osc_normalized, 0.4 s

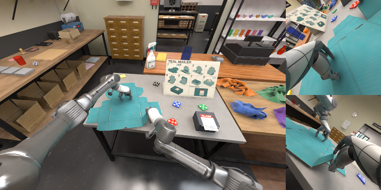R 585 -8 60, 47 18 -87, 81 31 50, 10, tips 17 34 122, 18 74 124, 7 47 81, -11 43 72. L 782 171 18, 9 1 -100, -27 96 -2, 37, tips 12 -11 134, 17 -80 135, 7 -48 72, -11 -44 64. Base. Head 3 42. Camera 133 4 664, 74 4 -67, 5 -100 0

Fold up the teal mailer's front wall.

[-0.039, -0.066, -0.034, -0.017, 0.040, 0.098, 0.66, -0.013, -0.048, 0.002, -0.006, 0.012, 0.000, 0.000, 0.000, 0.000, 0.000, 0.000, 0.000, 0.000, 0.000, 0.000, 0.000, 0.000, 0.000, 0.05, 0.000, 0.034, -0.002, 0.000, -0.034, -0.005, -0.005, 0.000, 0.044, 0.000, 0.001, 0.032, 0.000, 0.000, 0.000, 0.000, 0.000]
